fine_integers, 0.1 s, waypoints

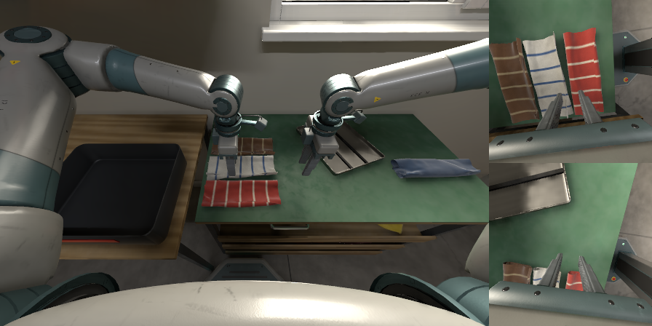R 468 -210 100, 0 0 -100, -100 0 0, 40. L 467 40 100, 0 1 -100, -100 0 0, 40. Base. Head 0 52. Camera 134 -4 553, 61 0 -79, 0 -100 0
46753,-20980,9971,-22178,22220,46,4044,46703,3996,9973,-22148,22190,82,4032,0,0,0,8,9079

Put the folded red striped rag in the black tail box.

46426,-20655,10216,-22127,22167,-19,4043,46389,4301,10167,-22144,22190,26,4032,-5540,5456,-1,38,9071
